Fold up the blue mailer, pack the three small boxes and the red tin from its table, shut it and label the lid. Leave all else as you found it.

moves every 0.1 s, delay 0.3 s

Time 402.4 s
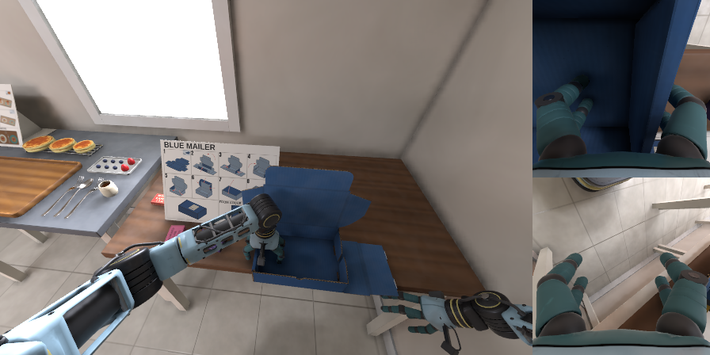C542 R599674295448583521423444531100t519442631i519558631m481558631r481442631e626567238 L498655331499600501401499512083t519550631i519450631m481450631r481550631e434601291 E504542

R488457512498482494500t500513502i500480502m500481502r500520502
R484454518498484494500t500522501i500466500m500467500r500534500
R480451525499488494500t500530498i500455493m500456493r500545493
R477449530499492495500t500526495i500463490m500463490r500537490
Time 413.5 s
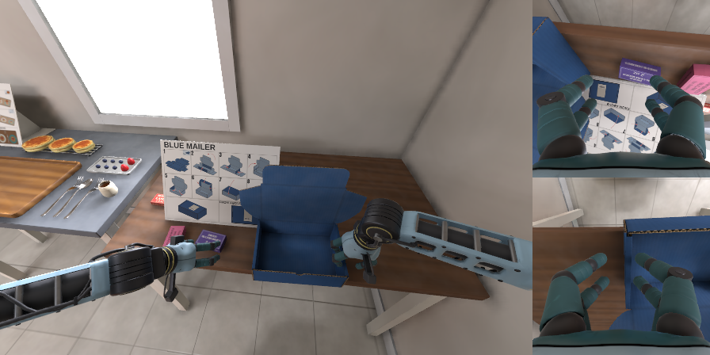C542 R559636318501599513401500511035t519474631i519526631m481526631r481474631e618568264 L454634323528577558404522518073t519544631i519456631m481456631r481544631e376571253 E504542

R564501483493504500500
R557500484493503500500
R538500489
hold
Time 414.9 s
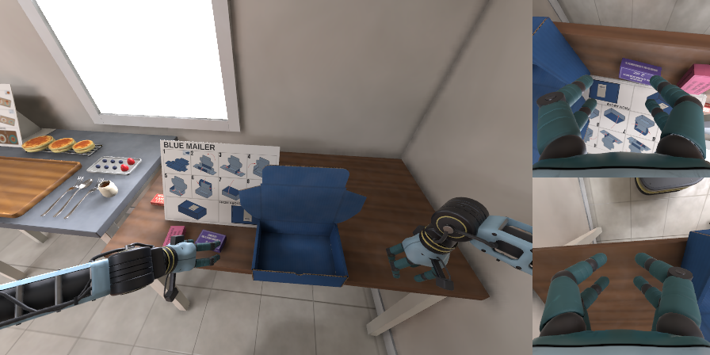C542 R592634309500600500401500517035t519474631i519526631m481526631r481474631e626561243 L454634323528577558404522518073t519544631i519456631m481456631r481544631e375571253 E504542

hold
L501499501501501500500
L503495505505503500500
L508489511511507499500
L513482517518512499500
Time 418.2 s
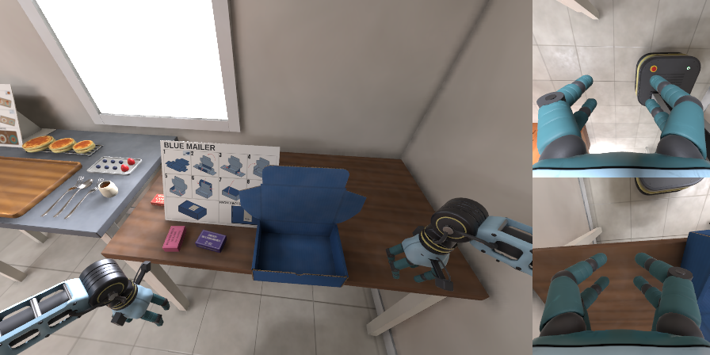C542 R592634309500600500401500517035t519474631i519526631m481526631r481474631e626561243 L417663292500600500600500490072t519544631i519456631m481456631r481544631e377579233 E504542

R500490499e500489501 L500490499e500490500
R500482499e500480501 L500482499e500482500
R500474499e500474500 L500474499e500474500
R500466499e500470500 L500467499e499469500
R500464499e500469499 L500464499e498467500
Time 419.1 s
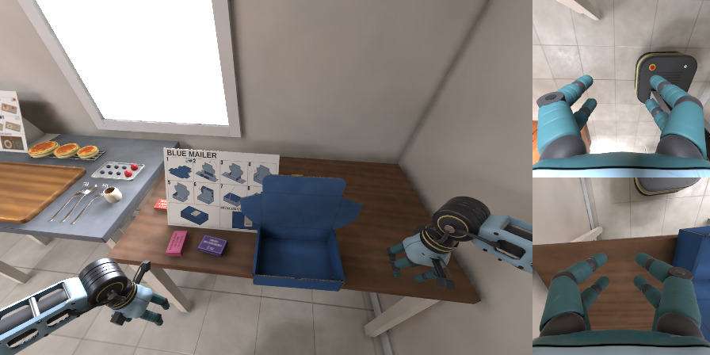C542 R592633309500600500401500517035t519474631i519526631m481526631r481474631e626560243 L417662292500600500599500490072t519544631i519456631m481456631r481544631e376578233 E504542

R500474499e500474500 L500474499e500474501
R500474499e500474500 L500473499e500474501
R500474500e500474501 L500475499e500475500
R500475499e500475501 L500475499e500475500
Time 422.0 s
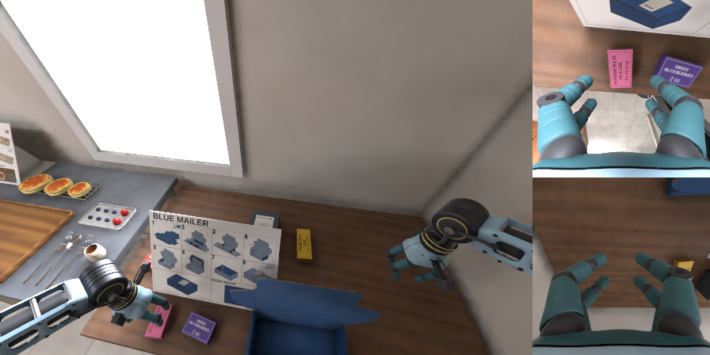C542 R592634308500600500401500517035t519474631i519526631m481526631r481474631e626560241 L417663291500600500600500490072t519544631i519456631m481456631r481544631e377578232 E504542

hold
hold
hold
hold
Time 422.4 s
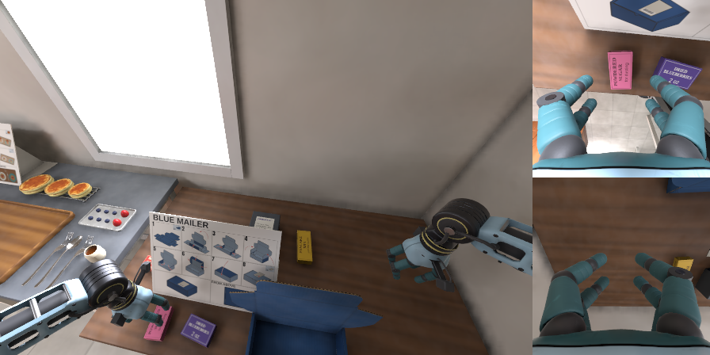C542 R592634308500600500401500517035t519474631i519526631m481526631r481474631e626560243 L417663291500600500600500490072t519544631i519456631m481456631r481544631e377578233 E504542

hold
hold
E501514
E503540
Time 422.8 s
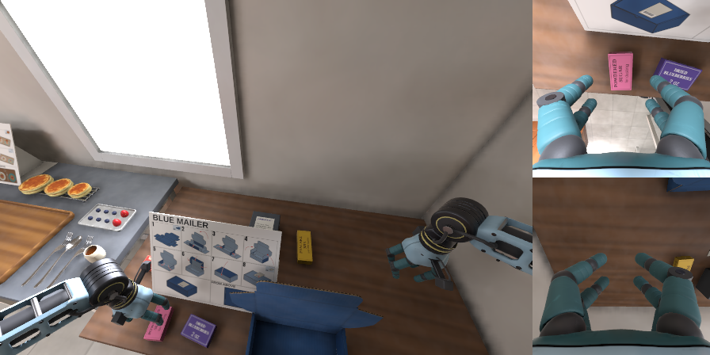C542 R592634309500600500401500517035t519474631i519526631m481526631r481474631e626560243 L417663292500600500600500490072t519544631i519456631m481456631r481544631e377579233 E504542

E506570
E507586
E507580
E505554
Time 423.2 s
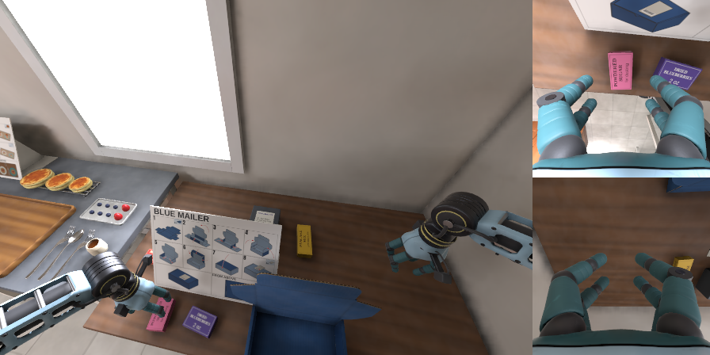C544 R592634309500600500402500517035t519474631i519526631m481526631r481474631e626560243 L417663292500600500599500490072t519544631i519456631m481456631r481544631e377578234 E504544

hold
hold
hold
hold
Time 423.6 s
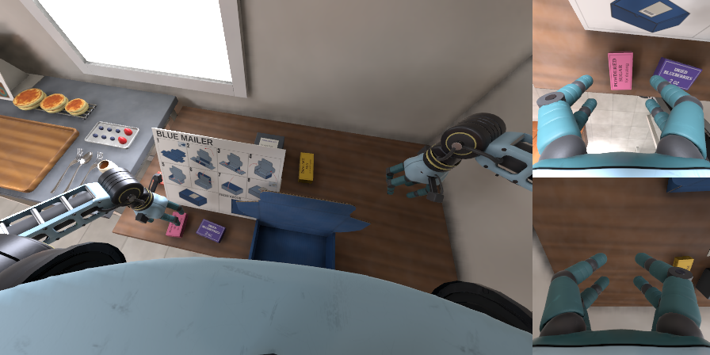C564 R594628311500600500402500520035t519474631i519526631m481526631r481474631e626554244 L419657300500600500599500487072t519544631i519456631m481456631r481544631e377572243 E506564

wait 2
R488505509502499501500t500494500i500507500m500506500r500494500 L500514498
R477511520504499502500t500482500i500518500m500518500r500482500 L500529497500499500500
R464518532506498502500t500480500i500520500m500520500r500480500 L499541497500498500500
R458522538507498502500t500486500 L499545498
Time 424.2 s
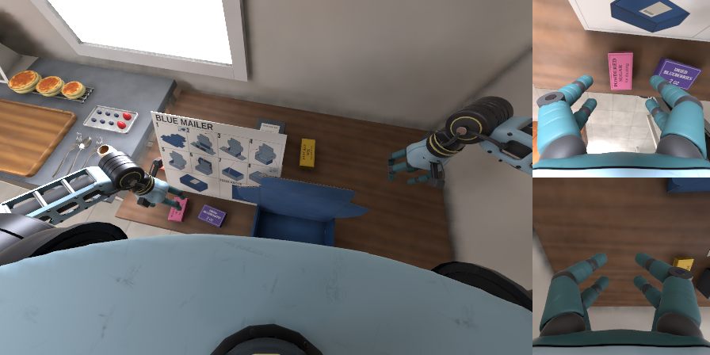C566 R595627311500600500402500521035t519474631i519526631m481526631r481474631e626553244 L419656301500600500599500486072t519544631i519456631m481456631r481544631e377572244 E506566

R454525541506498501500 L499545498
R454528541505498501500 L500543497501499500500t500494500i500506500m500505500r500494500
R454531541505498500500 L501534498t500488500i500512500m500511500r500488500
R455532540505499499500 L501524498t500488500i500512500m500512500r500488500
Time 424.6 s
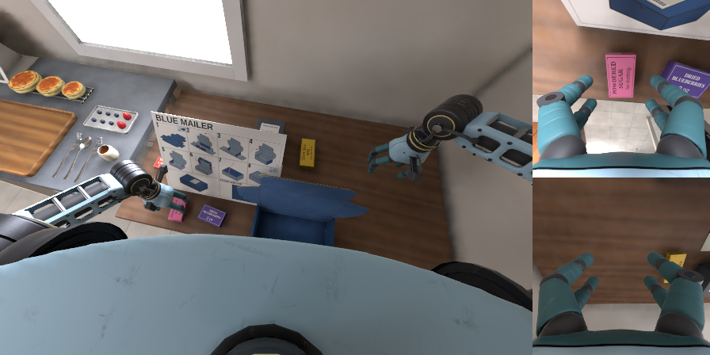C566 R585632320498600504402497519072t519455631i519543631m481543631r481457631e624557254 L419667300500600499599500488072t519544631i519456631m481456631r481544631e380579244 E506566

R454532540505499498500e462522545 Lt500488500i500512500m500512500r500488500
R453531540506500497500e458520543 L500505499t500488500i500512500m500512500r500488500
R453530540507500497500 Lt500495500i500505500r500492500
R453529540508500497500 Lt500496498i500508498m500508498r500493498
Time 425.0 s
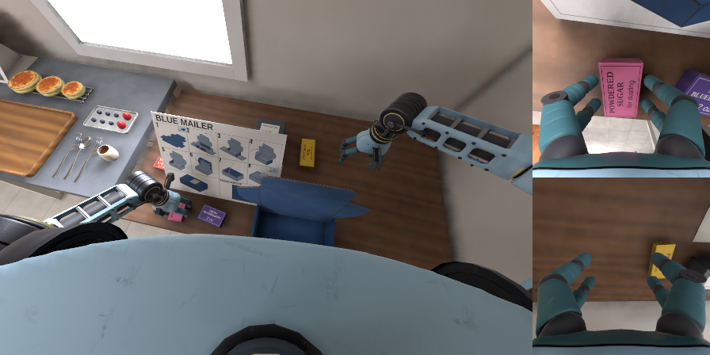C566 R571642334498600509402496517076t519454631i519546631m481546631r481454631e615565269 L419680300500600500599500489054t519534631i519465631m481464631r481535631e385587243 E506566

R455527537509500497500 Lt500491497i500517496m500516496r500486497
R458526534509500497500 Lt500487496i500522494m500521494r500480494
R467526526508501498500
R477525518506500498500
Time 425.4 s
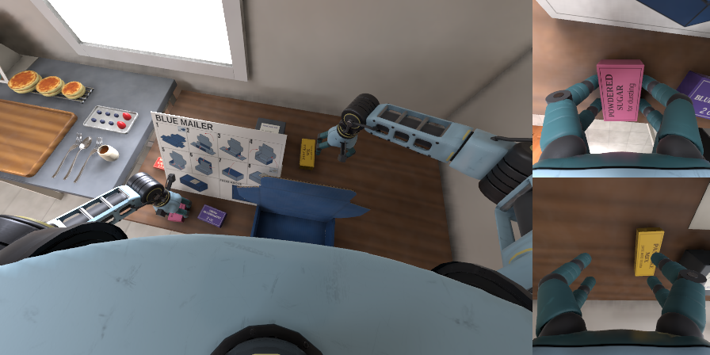C566 R556652347501599514401498517076t519454631i519546631m481546631r481454631e601572283 L419681300500600500599500489046t519530632i519468632m481468632r481530631e385587243 E506566

R488518509
R495509504503500499500 Lr500481495
hold
hold
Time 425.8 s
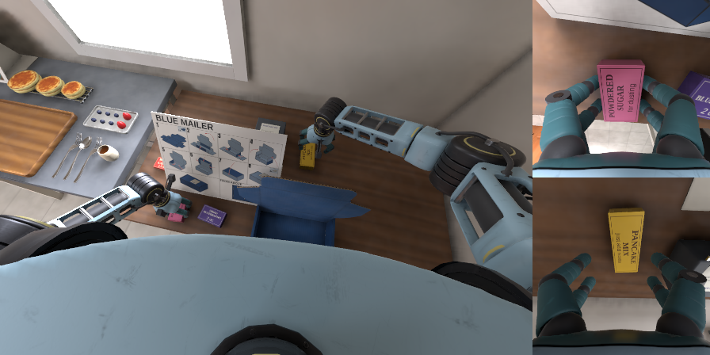C566 R545660356503598521401500517076t519454631i519546631m481546631r481454631e586578290 L419681300500600500599500489044t519530631i519469631m481469631r481530631e385587243 E506566

R501500499
hold
hold
hold
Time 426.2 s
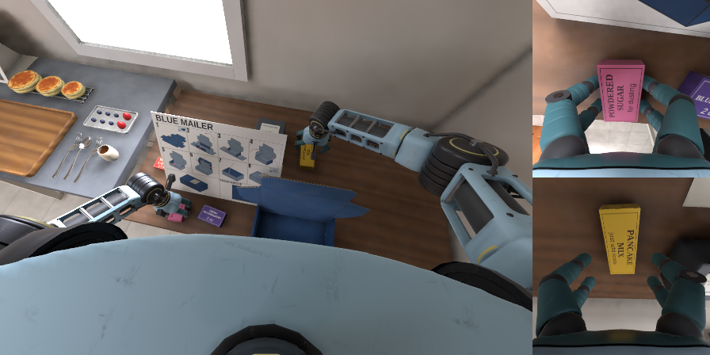C566 R543664358504597524401500517076t519454631i519546631m481546631r481454631e584579290 L419681300500600500599500489044t519530631i519469631m481469631r481530631e385587243 E506566

hold
R502500499
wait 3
R500499499
hold
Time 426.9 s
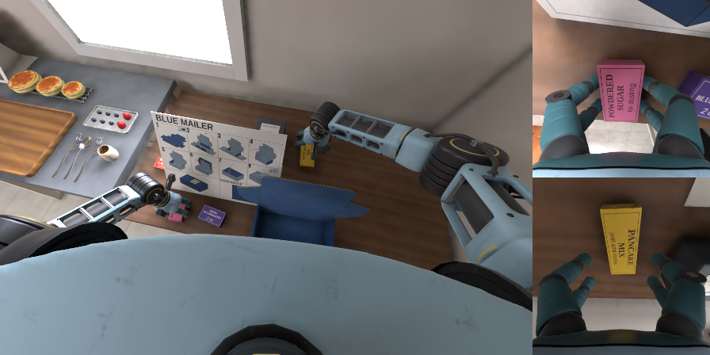C566 R543664358505597524401500517076t519454631i519546631m481546631r481454631e584579290 L419681300500600500599500489044t519530631i519469631m481469631r481530631e385587243 E506566

R500507499500499501500 L501495498499501500500e500500499
R499521499500497501500 L502485497497503500500e496495501
R499533499t500512500i500488500m500488500r500512500 L507476492491511499500
R499540499 L515469485483522499500
R500536499t500512500i500488500m500488500r500512500 L524467478477533498500
R501527499t500512500i500488500m500488500r500512500 L532467473474540498500
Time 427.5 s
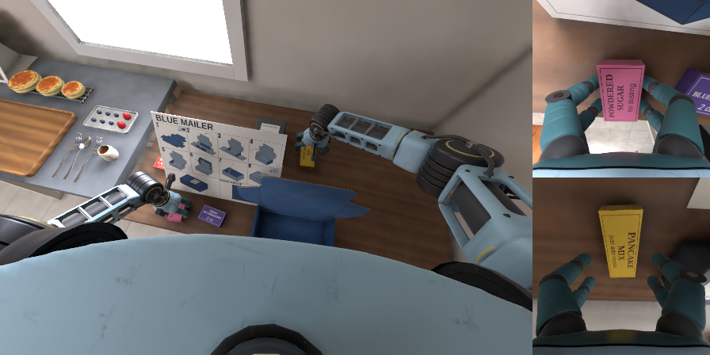C566 R543667358503597524401500515076t519454631i519546631m481546631r481454631e583580290 L419678299500600498599500487044t519530631i519469631m481469631r481530631e385587242 E506566

R501516498t500502500i500488500m500488500r500512500 L538469471475544496500
R501508498t500502499i500495499m500495499r500504499 L544470470478547495500e520523523
Rt500508498i500488497m500488497r500512497 L551471471483548494500e524527522
Rt500514497i500481495m500481495r500520495 L559472472488548494500e527525528
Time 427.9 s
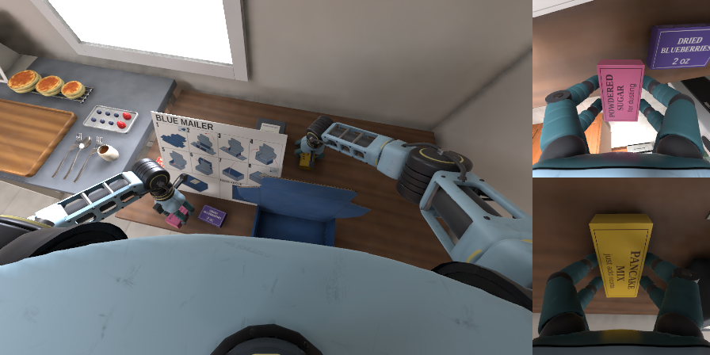C566 R543678358503597524401500514051t519467631i519534631m481534632r481466631e576585289 L427668292497597476588491454044t519530631i519469631m481469631r481530631e384585249 E506566

Ri500480495m500480495r500521495 L566475474493546494500e529522537
Rr500520496 L570478477499543494500e533519544
L572482481504538493500e538517547
L573485484508533493500e543515549
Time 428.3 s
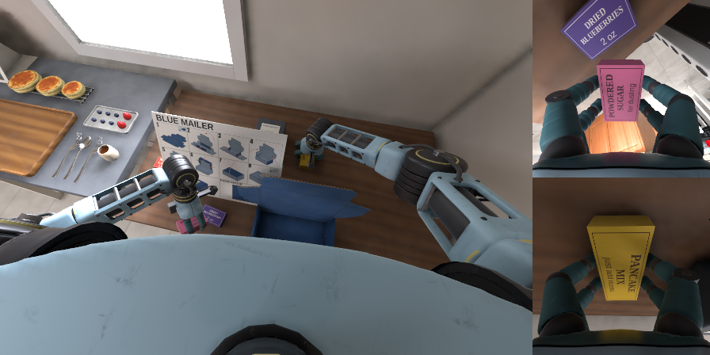C566 R543679359503597524401500514050t519467630i519533631m481533631r481467631e575586289 L443660282485592463553476418044t519530631i519469631m481469631r481530631e391593256 E506566

L573489487511528491500e548511549
L574492490513525490500e552506549
L574496493513520488500e553499547
L573501495513517485500e552495542
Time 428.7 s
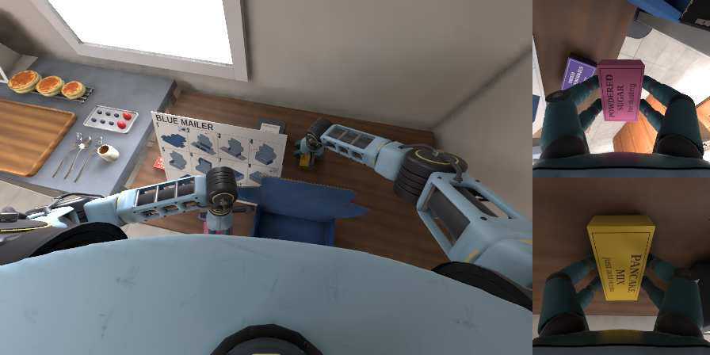C566 R543679359503597524401499514049t519467630i519533631m481533631r481467631e575586289 L466654277478594475512478403044t519530631i519469631m481469631r481530631e402599271 E506566

L566506496511512484500e543496529
L555511498508509484500
L539511499505505487500
L522508499
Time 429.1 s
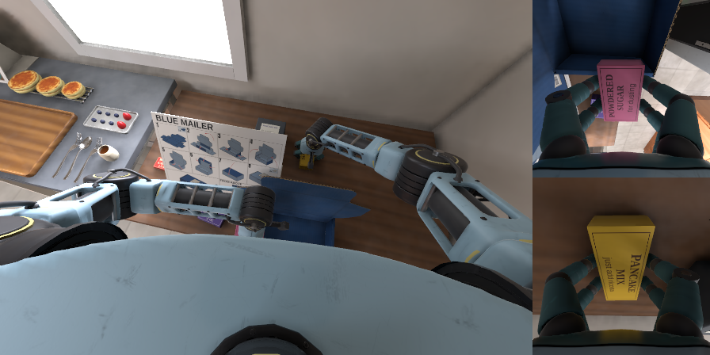C566 R542679359503597524401499514049t519467630i519533631m481533631r481467631e575586289 L490654275487599494488492401044t519530631i519469631m481469631r481530631e419600286 E506566

L510504499501501495500
hold
L501500500
hold
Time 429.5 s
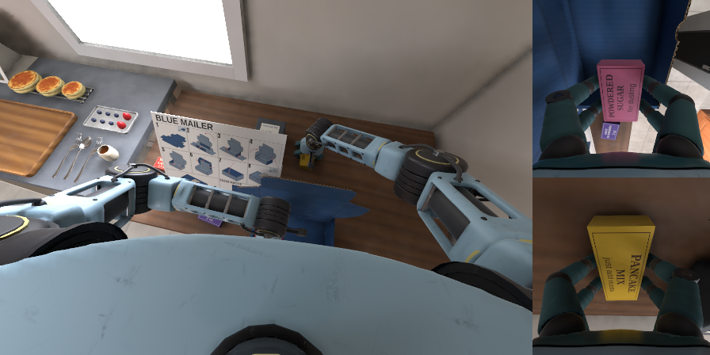C566 R542679359503597524401499514049t519467630i519533631m481533631r481467631e575586289 L502657275499600500481500402044t519530631i519469631m481469631r481530631e428601289 E506566

hold
hold
hold
L501500500
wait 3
L500515500
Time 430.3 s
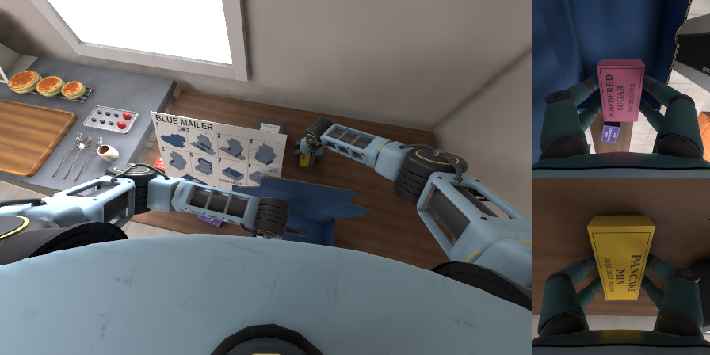C566 R542679359503597524401499514049t519467630i519533631m481533631r481467631e575586289 L503657275501600500481500402044t519530631i519469631m481469631r481530631e428601289 E506566

L500531500
L499543499
R501500498 L499546499
R501491498500499500500 L499543499
R500478497500498500500 L500537499t500491498i500516496m500515496r500485496
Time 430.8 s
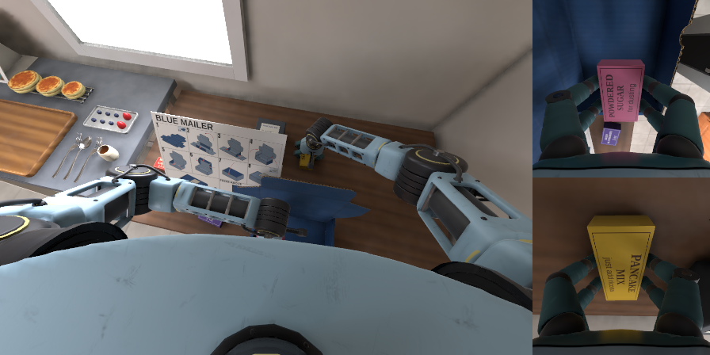C566 R542679359503597524401499514049t519467630i519533631m481533631r481467631e575586289 L503661275500600500481500402044t519530631i519469631m481469631r481530631e428601289 E506566

R499459493500496501500 L500526499t500497499i500505499m500505499r500495499
R498444487499493502500 L500516498t500501500i500499500m500499500r500501500
R496434479497489503500e544469497 Lt500503500i500497500m500497500r500503500
R495430473495486504500e543467494 Lt500505500i500495500m500495500r500505500
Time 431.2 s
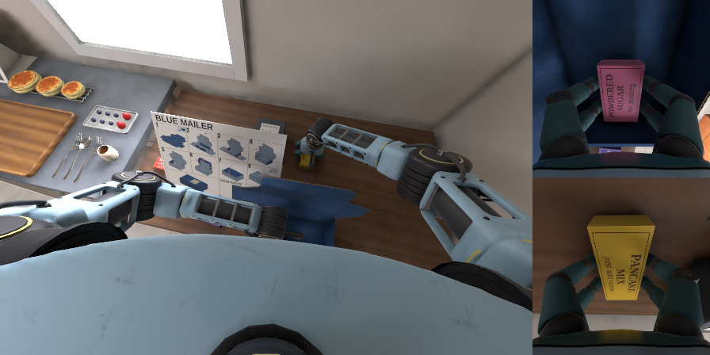C566 R542678358503597524401499514050t519467630i519533631m481533631r481467631e577585289 L503674275500600500481500402044t519530631i519469631m481469631r481530631e429603286 E506566

R493430467494484504500e539467493 Lt500508500i500493500m500493500r500508500
R492431464493483504500e533469492 L499499500t500506500i500495500m500495500r500506500
R491432461491482504500 L499494500e498500498
R490433459490481503500 L499487500r500501500
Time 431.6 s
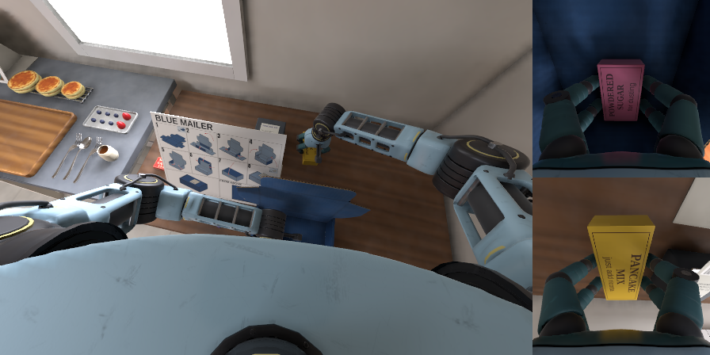C566 R541658353498597523400497503049t519467630i519533631m481533631r481467631e591577288 L503680275500600500481500402051t519533631i519466631m481466631r481533631e430604285 E506566

R490434456488481502500 L499475499
R489436455487482501500 L500465499t500505500i500494500m500494500r500506500
R488437453486482501500 L499457499
R488439452485482500500 L497454499499500501500
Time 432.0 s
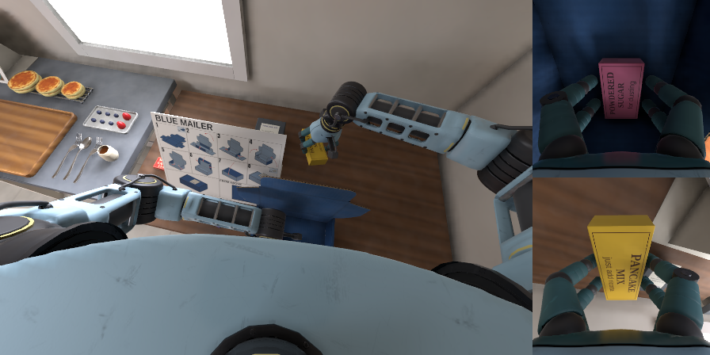C566 R538637341490599514402492485049t519467630i519533631m481533631r481467631e601567285 L502678275500600500481500402061t519539631i519462631m481462631r481538631e429604285 E506566

R487441450483482500500 L489451499494501504500i500498500r500502500
R487442449482481499500 L479449499489501506500e488488511
R486445446481481498500 L464449500482500509500e478485510
R486448443480481498500 L451453502478498512500e469483506
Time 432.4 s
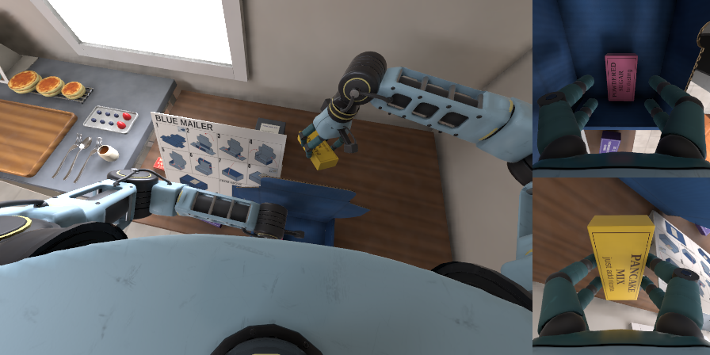C566 R535619328487599500406488469049t519467630i519533631m481533631r481467631e605560284 L503668275501600500481500402070t519543631i519457631m481457631r481543631e427602288 E506566

R485453440478480497500 L440459504476495513500e460475507
R485460436477479498500e484481514 L434465506476492514500e454468506
R486475432477477498500e485487513 L430472509478487514500
R488491430480477500500e484495511 L428477512481483515500
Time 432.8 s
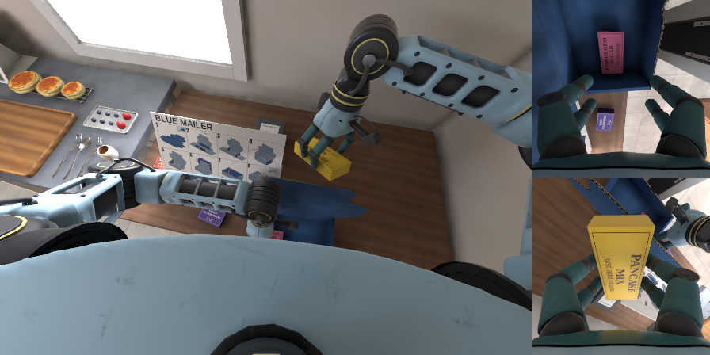C566 R531599309491597477415481452049t519467630i519533631m481533631r481467631e603554286 L493649275493599484482483403071t519544631i519456631m481456631r481544631e420597291 E506566

R493516435486477503500 L427482514485479515500
R497538444494478506500 L427486517489477516500
R502555456502480510500 L427490520493474518500
R505565467509482513500 L427494523496471519500
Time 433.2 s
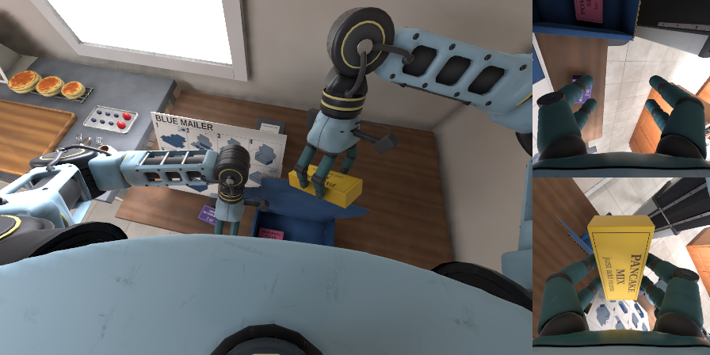C566 R527589287501589454428469438049t519467630i519533631m481533631r481467631e598550290 L471639277483590460498459409071t519544631i519456631m481456631r481544631e405587290 E506566

R508570477514484515500 L428497526500468520500
R509572484518486516500e526533468 L428500528503465521500
R510573489522487517500 L430502532507462522500
R510574492524488517500 L432505534510459523500
